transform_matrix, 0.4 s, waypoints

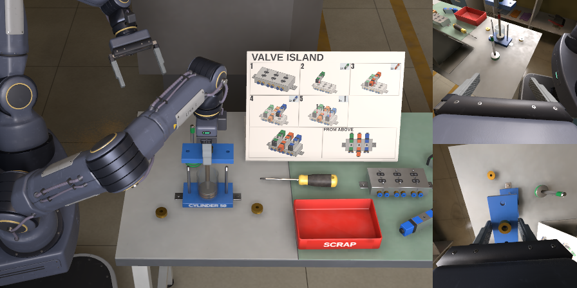R 507 -136 988, 0 0 -100, 27 96 0, 56. L 410 211 978, 16 -74 -65, -98 -16 -6, 110. Base. Camera 245 -1216 2037, 19 71 -68, 97 -26 0
right matrix: -0.963 0.271 -0.003 0.507 0.271 0.963 -0.004 -0.136 0.002 -0.004 -1.000 0.988; gripper: 0.056
left matrix: 0.062 -0.985 0.162 0.410 -0.653 -0.163 -0.739 0.211 0.754 -0.059 -0.654 0.978; gripper: 0.110
base: 0.000 0.000 0.000

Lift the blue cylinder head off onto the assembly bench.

right matrix: -0.944 0.329 -0.003 0.495 0.329 0.944 -0.003 -0.215 0.002 -0.003 -1.000 0.925; gripper: 0.046
left matrix: 0.062 -0.985 0.162 0.410 -0.654 -0.163 -0.739 0.210 0.754 -0.061 -0.654 0.978
